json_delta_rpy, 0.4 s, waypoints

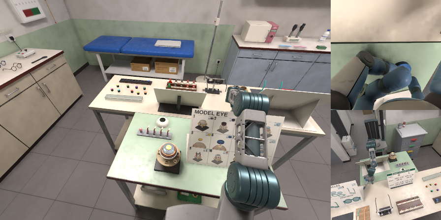R 684 -194 1, -4 -31 -95, -59 -76 27, 40, tips 0 14 141, 126 0 136, 0 72 157, 24 0 99. Base. Camera 22 177 733, 71 12 -69, 17 -99 0

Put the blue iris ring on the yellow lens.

{"arm": {"position": {"x": 0.0, "y": 0.0, "z": -4.1}, "rotation": {"roll": 0.0, "pitch": -0.3, "yaw": 0.1}, "grip": 0.21, "thumb": {"thumb_x": 0.0, "thumb_y": -0.6, "thumb_z": 0.4}, "index": {"index_x": -0.4, "index_y": 0.0, "index_z": 0.4}, "middle": {"middle_x": 0.0, "middle_y": -9.0, "middle_z": 1.0}, "ring": {"ring_x": -0.1, "ring_y": 0.0, "ring_z": 0.0}}}
